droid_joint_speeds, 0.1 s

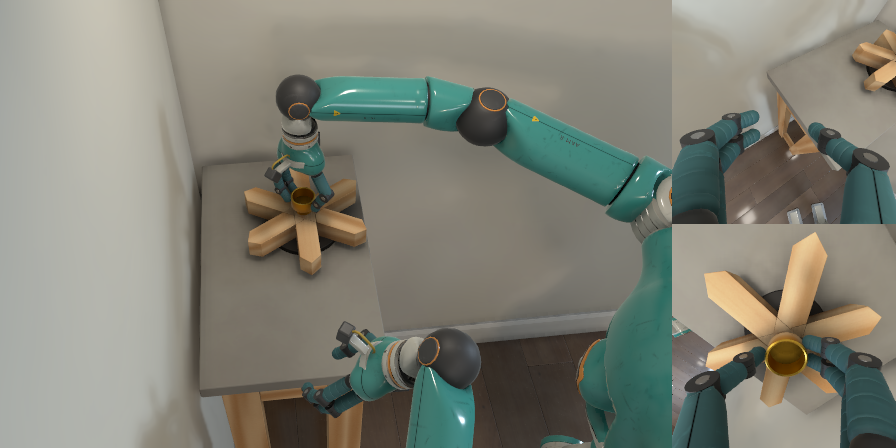R joints 121 47 -84 38 -78 95 -140, 683 -253 86, 0 1 -100, 93 -37 -1, 40, tips 0 -28 144, 12 28 146, -12 30 146. L joints 100 65 -48 127 -118 89 -23, 541 110 150, 66 -16 -74, -25 -97 0, 54, tips 0 36 145, 12 -35 147, -12 -35 147. Torso joints 388. Base. Camera 418 574 1047, 15 -62 -77, -97 -24 0

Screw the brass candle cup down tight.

[0.00, 0.00, 0.00, 0.00, 0.00, 0.00, 0.00, 0.69, 0.000, 0.000, 0.000, 0.000, 0.000, 0.000, 0.000, 0.000, 0.000, 0.00, 0.00, 0.00, 0.00, 0.00, 0.00, 0.00, 0.57, 0.000, 0.000, 0.000, 0.000, 0.000, 0.000, 0.000, 0.000, 0.000, 0.000, 0.000, 0.000, 0.00]
